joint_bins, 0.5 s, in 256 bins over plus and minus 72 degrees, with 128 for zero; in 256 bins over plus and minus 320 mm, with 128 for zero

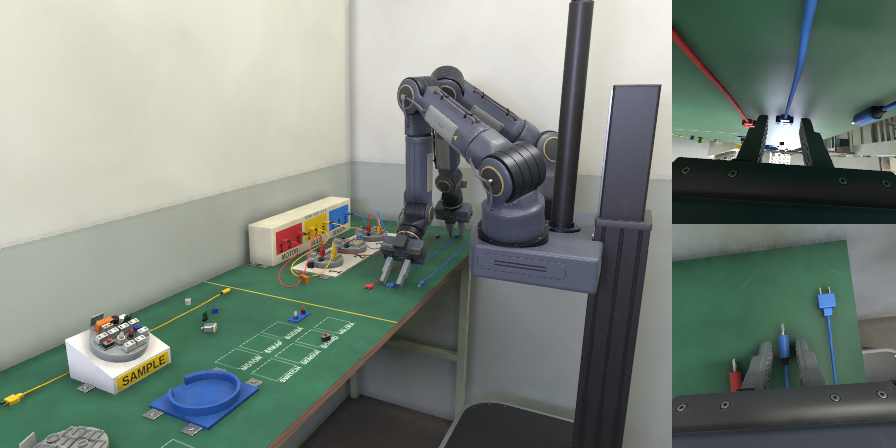R joints -43 70 -52 130 20 6 85, 319 -288 15, -1 -46 -89, -100 3 0, 26. L joints -34 71 -16 117 -64 54 0, 333 227 15, 2 77 -64, -100 2 0, 34. Torso joints 535. Base. Camera -165 1402 483, 47 -85 -24, -87 -49 -1

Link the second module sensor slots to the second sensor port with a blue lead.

128 128 128 128 128 128 128 0 128 128 128 128 128 128 128 1 128 128 128 128
